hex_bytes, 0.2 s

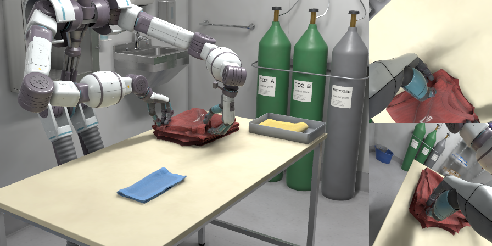R -104 690 2282, 13 99 10, 77 -17 62, 6, tips 21 44 153, 30 71 155, 6 71 155. L 109 675 2177, -64 61 47, -49 -79 36, 25, tips 22 -35 153, 30 -80 154, 6 -81 155. Base. Camera 764, 0 29 96, 100 0 0

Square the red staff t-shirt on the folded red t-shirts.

800800800800800800F238008008007F38008008008008008017C57BF800800800CB6800800800800800800800800800800800800
